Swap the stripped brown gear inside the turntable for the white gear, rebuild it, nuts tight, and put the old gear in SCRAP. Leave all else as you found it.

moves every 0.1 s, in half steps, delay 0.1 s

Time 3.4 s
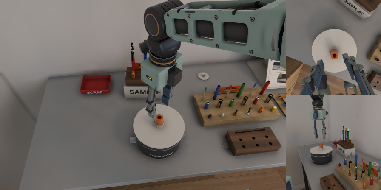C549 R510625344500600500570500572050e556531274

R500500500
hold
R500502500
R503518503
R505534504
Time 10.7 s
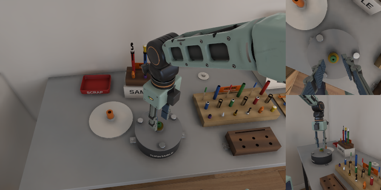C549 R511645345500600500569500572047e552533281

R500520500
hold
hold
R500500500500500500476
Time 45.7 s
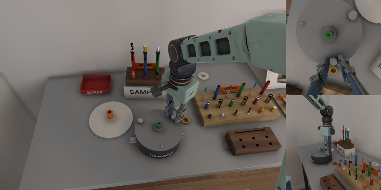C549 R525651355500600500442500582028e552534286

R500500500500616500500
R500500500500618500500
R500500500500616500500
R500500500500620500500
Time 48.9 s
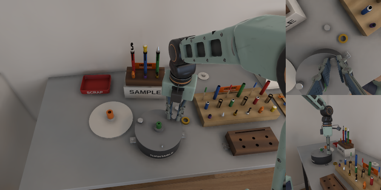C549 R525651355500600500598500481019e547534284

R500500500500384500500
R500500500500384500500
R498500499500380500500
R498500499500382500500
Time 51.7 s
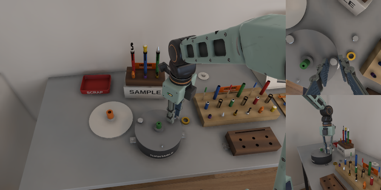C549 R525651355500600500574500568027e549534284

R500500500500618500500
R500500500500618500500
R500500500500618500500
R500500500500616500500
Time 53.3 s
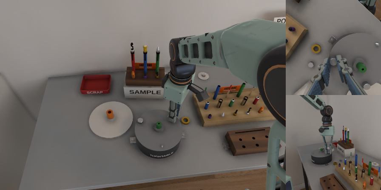C549 R525651355500600500449500414019e540535281

R500500500500404500500
R500500500500384500500
R500500500500382500500
R500500500500382500500
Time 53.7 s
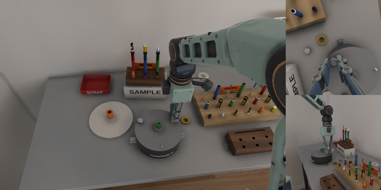C549 R525651355500600500516500401019e543535282

R500500500500384500500
R498500499500382500500
R498500499500382500500
R498500499500382500500
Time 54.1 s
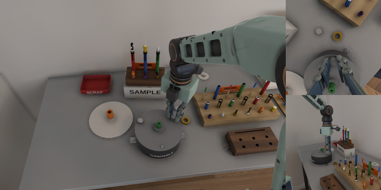C549 R525651355500600500592500461019e546534284

R498500499500384500500
R498500499500382500500
R498500499500382500500
R498500499500382500500
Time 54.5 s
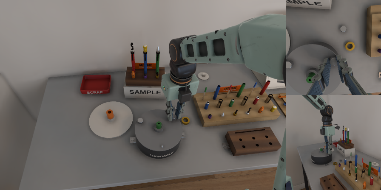C549 R525651355500600500593500537019e548534284

R498500499501380498500
R498500499501380498500
R500500500500382500500
R500500500500382500500
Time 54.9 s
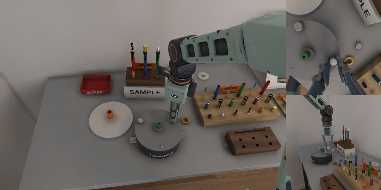C549 R525651355500600500529500596019e550534285

R500498500500382500500
R500498500500380500500
R500498500500382500500
R500498500501380498500
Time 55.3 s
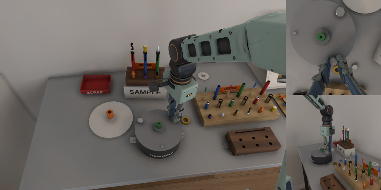C549 R525651355500600500444500583019e552534286

R500498500501390498510
R500498500500436500508
R500500500500490500500
R498502499500550500500
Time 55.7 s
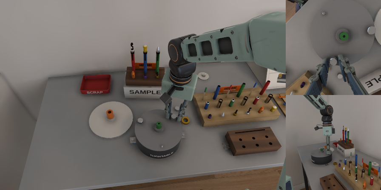C549 R525651355500600500407500537027e553534286

R500500500500596500500
R502500501499616502500
R500500500499620502500
R498500499500618500500e485500493
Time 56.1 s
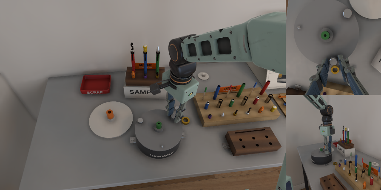C549 R525651355500600500461500592027e552534286

R500500500500618500500
R500500500500618500500
R502500501500618500500
R500500500500618500500
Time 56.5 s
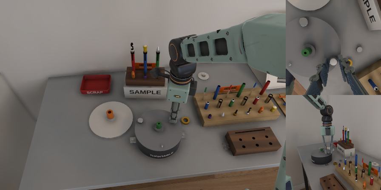C549 R525651355500600500547500588027e549534284

R500500500500616500500
R500500500500618500500
R500500500499618502500
R500500500499618502500
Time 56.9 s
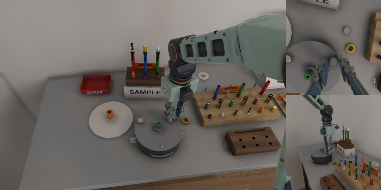C549 R525651355500600500595500530027e548534284

R500500500500618500500
R500500500500616500500
R500500500500620500500
R500500500500618500500
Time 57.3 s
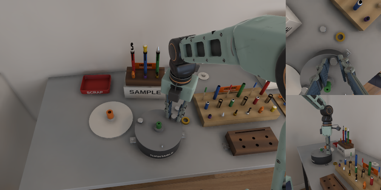C549 R525651355500600500576500435027e545534283

R500500500500616500500
R500500500500618500500
R500500500500616500500
R500500500502618501500
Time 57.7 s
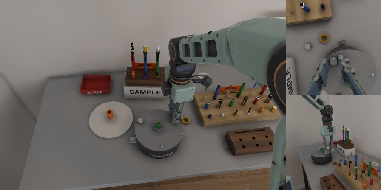C549 R525651355500600500499500400027e542535282

R500500500502610501500
R500500500500570500500
hold
R500500500500504500500
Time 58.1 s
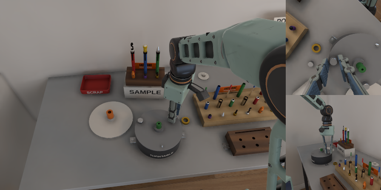C549 R525651355500600500449500414027e541535281

hold
hold
R500500500500498500484
hold
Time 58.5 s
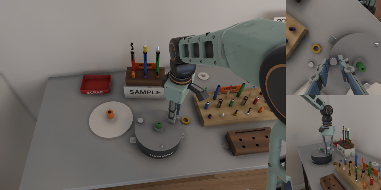C549 R525651355500600500448500414027e541535281

hold
hold
hold
hold
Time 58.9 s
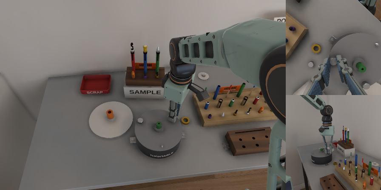C549 R525651355500600500449500414019e541535281

R500500500500492500500
R500500500500452500500
R500500500500410500500
R500500500500390500500
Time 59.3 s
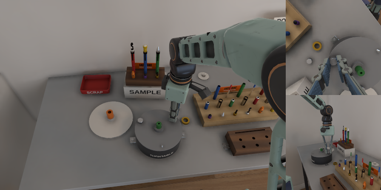C549 R525651355500600500471500404019e542535282

R500500500500386500500
R500500500501384498500
R500500500501384498500
R500498500500388500500
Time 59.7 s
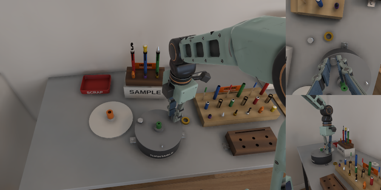C549 R525651355500600500554500416019e545534283

R500498500500386500500
R500498500500386500500
R500498500500384500500
R500498500500384500500
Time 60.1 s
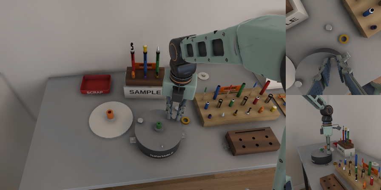C549 R525651355500600500599500486019e547534283

R500498500500386500500
R498498499501386498500
R498498499501384498500
R500496500500386500500
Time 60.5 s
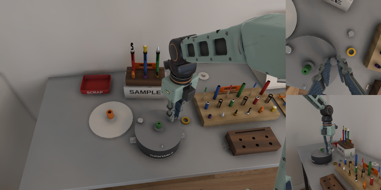C549 R525650355500600500567500574019e550534284

R500496500500386500500
R500496500501384498500
R498496499501388498500
R498496499500388500500
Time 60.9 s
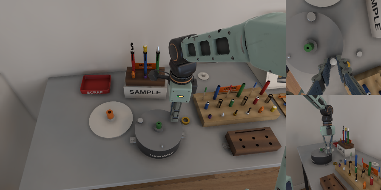C549 R525650355500600500488500599019e551534285

R500496500500384500500
R500496500500384500500
R498496499502386501500
R498494499502386501500
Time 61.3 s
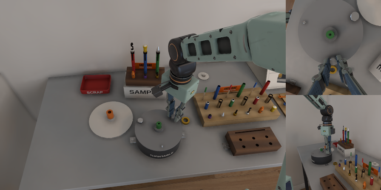C549 R525650355500600500423500564019e552534286

R500496500500392500500
R500500500500434500500
R500502500500476500500
hold
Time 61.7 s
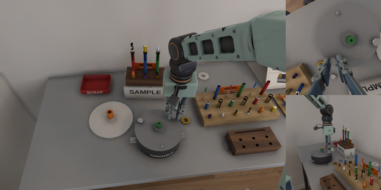C549 R525650355500600500400500507019e554534286

hold
R497478503500524500500
R492456506500552500500
R475462518500576500500
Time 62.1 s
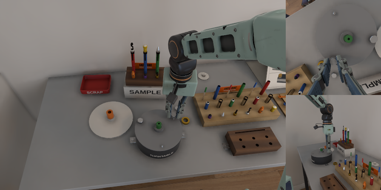C549 R525647355500600500402500519019e554533285

R456480534500594500500e468510523
R443494546498600499500
R439498548500604500500
R435502550502608501500
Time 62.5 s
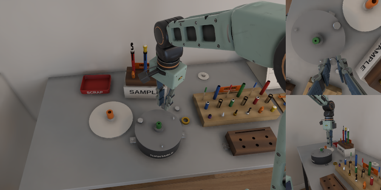C549 R515642363501600499437501578019e548535289

R439506548502606501500
R454524537500600503500
R465544526500598503500
R479562516502598501500
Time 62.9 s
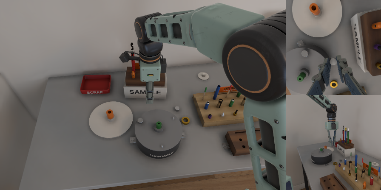C549 R503647373500600500519500598019e535543299

R489572509500602500500
R497574503500602500500
R500568500500590500500
R501552498502560501500
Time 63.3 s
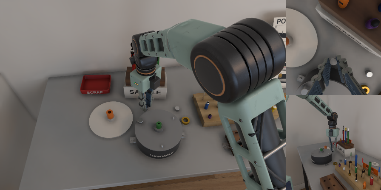C549 R501661374500600500575500566019e529547302

R503532500502528501517
R500512500
R500504500
hold
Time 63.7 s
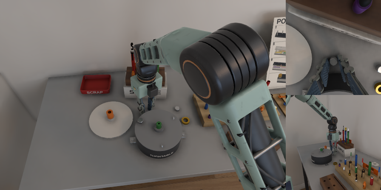C549 R501667374500600500587500550031e525550304

hold
hold
R500478500500528500500
R500452500500558500500
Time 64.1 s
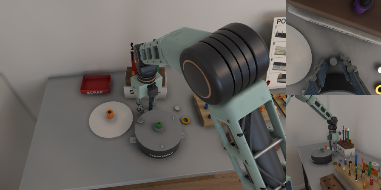C549 R501667374500600500588500548036e525550304

R498432499500578500500e490488465
R500426500498590499500
R498424499498594499500
R498432493500596500500
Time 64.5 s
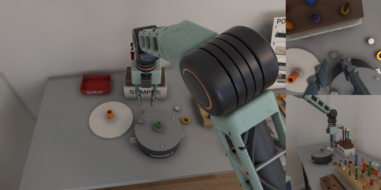C549 R501652374500600500599500489036e524547297

R494454476500598500500
R488476461500598500500
R487494450498598499500
R487498447500598500500
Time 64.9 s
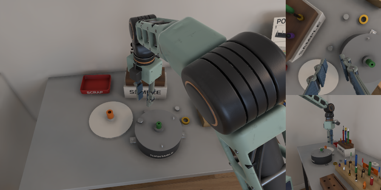C549 R499643368500600501566500425036e523544289

R486500444500598500500
R485502446499594502500
R489510454499590502500e482500459
R493514465498576499500e477506468
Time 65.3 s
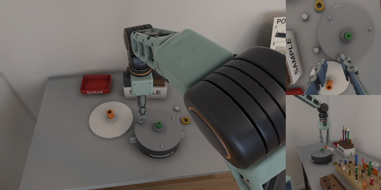C549 R496644355499600500492500400036e521542277

R495512481498544499500
hold
R500500500500502500500
hold
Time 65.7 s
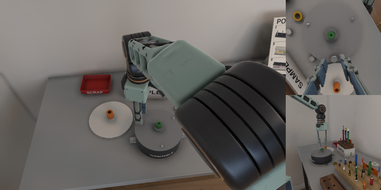C549 R496646352500600500472500404036e519543274

hold
R500514500
R498526499
R498528499
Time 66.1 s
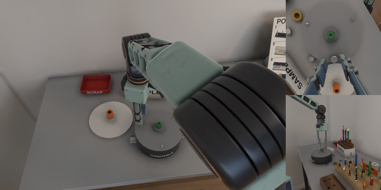C549 R495648352500600500472500404036e518543275

R498522499
R500514500
hold
hold
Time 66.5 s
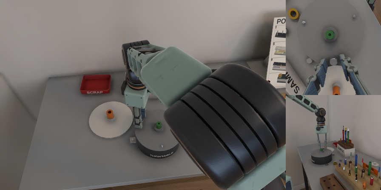C549 R495651352500600500472500404036e517544276

hold
R498500499500500500464
hold
R500500500
hold
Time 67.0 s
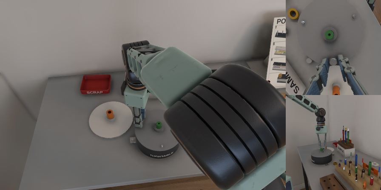C549 R495651352500600500472500404019e517544275

hold
hold
hold
hold
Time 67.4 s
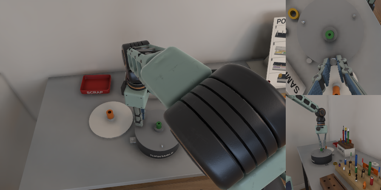C549 R495651352500600500472500404019e517544275

R500500500500474500500
R500500500500426500500
R500500500498392499500
R500500500498384499500
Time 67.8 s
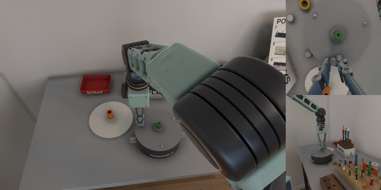C549 R495651352500600500508500400019e519543277

R500500500500382500500
R498500499499382502500
R498500499499382502500
R498498499500382500500
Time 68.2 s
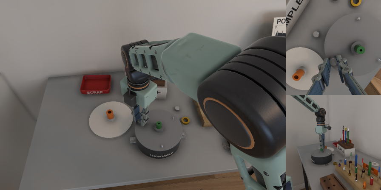C549 R495651352500600500583500444019e526540281

R498498499500384500500
R498498499500382500500e512496510
R498498499498382499500
R498498499500380500500
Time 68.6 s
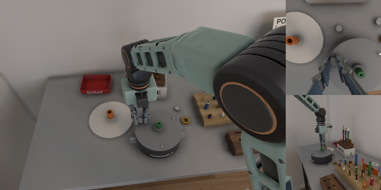C549 R495651352500600500596500530019e530539284

R498498499500382500500
R498498499500384500500
R497498497500382500500
R497498497500382500500
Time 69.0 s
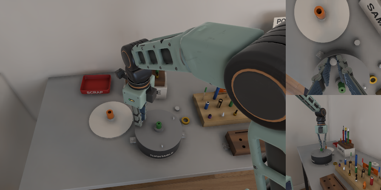C549 R495651352500600500537500593019e534538286

R497498497500382500500
R497498497500380500500
R497498497502378501500
R497498497502382501500
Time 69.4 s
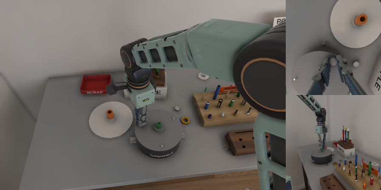C549 R495651352500600500450500587019e537538289

R497498497500382500500
R497498497500382500500e509500505
R497498497499412502510
R497498497499462502509
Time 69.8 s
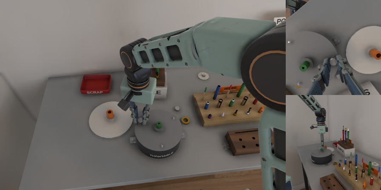C549 R495651352501600500402501518019e540538291

R497498497500522500500
R500500500500576500500
R502502501500608500500
R500502500500618500500
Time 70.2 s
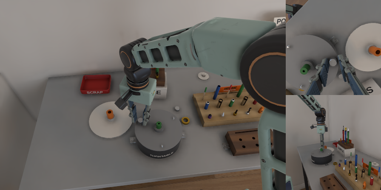C549 R495651352500600500411500545028e540538290

R500500500500618500500
R500500500500616500500
R500500500500620500500
R500500500500618500500
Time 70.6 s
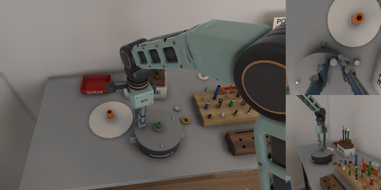C549 R495651352500600500479500598028e537538288

R500500500499618502500
R503500500499620502500e480502486
R502500501500618500500
R498500499500618500500
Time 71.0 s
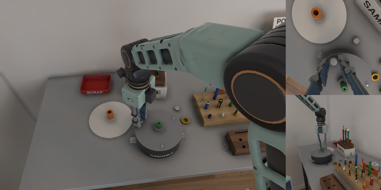C549 R495651352500600500562500578028e534538286

R500500500500620500500
R500500500500618500500
R500500500500616500500
R502500501500616500500
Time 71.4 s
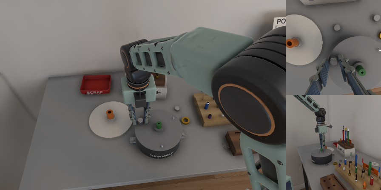C549 R495651352500600500600500501028e530539283

R500500500499618502500
R500502500499618502500
R500500500500616500500e471510481
R500500500500618500500
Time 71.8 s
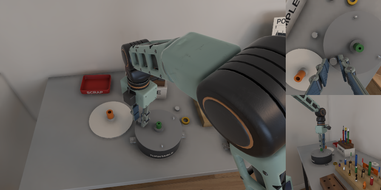C549 R495651352500600500564500423028e526540281

R500500500500618500500
R502500501500618500500
R500500500500590500487
R500500500500544500500
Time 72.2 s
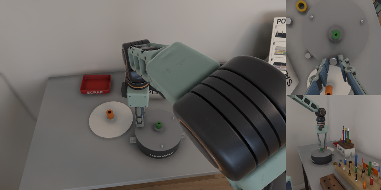C549 R495651352500600500477500403025e518544276

hold
hold
hold
R501500498500500500495
R501500498500474500500
